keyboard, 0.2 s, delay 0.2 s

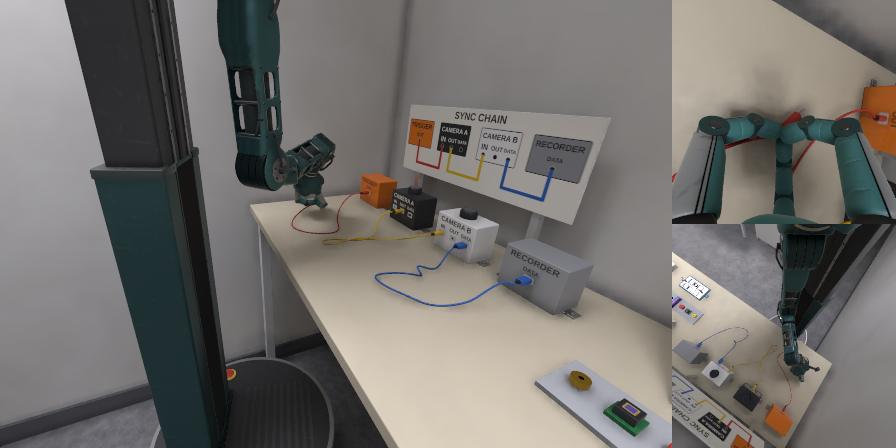R -52 344 1007, 22 80 55, 95 -29 5, 2, tips 0 -11 137, 4 3 134, -10 6 137. Base. Camera 377, 2 38 92, 100 -4 0

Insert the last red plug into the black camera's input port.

> d33 r14 s10 k1 e7 l4 x2
